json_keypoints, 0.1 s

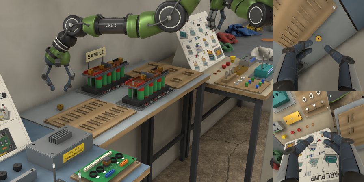R 328 -437 1058, 0 1 -100, 35 94 1, 26, tips 0 -22 145, 12 21 146, -12 21 147. L 653 383 943, 0 0 -100, 82 57 0, 31, tips 0 25 146, 12 -23 147, -12 -24 146. Base. Camera -234 1439 1463, 44 -82 -37, -88 -48 2
{"right": {"points": [328.7, -438.3, 1178.5, 320.0, -459.0, 1058.3, 336.4, -415.6, 1058.6], "thumb": [0.0, -22.5, 145.3], "index": [11.5, 20.9, 146.3], "middle": [-11.5, 21.2, 146.6]}, "left": {"points": [653.1, 383.3, 1063.5, 674.0, 397.4, 943.4, 631.8, 368.4, 943.5], "thumb": [0.0, 24.7, 145.8], "index": [11.5, -23.5, 146.7], "middle": [-11.5, -23.8, 146.4]}, "base": [0.0, 0.0, 0.000]}

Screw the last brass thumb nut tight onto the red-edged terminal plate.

{"right": {"points": [328.6, -438.5, 1178.4, 319.8, -459.2, 1058.3, 336.2, -415.8, 1058.6], "thumb": [0.0, -22.4, 145.5], "index": [11.5, 21.2, 146.3], "middle": [-11.5, 21.2, 146.5]}, "left": {"points": [653.9, 385.3, 1028.4, 675.6, 399.9, 908.5, 633.2, 370.9, 908.3], "thumb": [0.0, 24.1, 145.8], "index": [11.5, -23.3, 146.5], "middle": [-11.5, -23.3, 146.3]}, "base": [0.1, -0.2, 0.000]}
